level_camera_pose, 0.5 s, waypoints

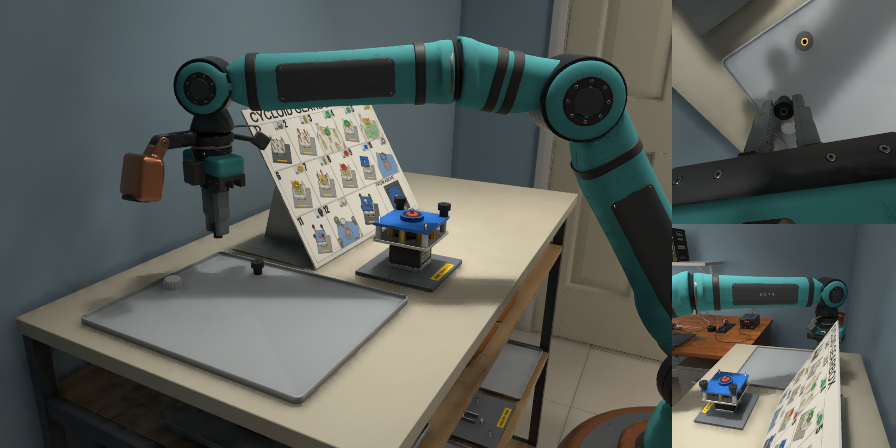R -196 306 898, 0 100 0, 68 1 -74, 20. Base. Camera 399, 0 32 95, 100 0 0
R451576475500600500568501426020 B500500500

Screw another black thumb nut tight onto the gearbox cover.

R503560477500600500599500484000
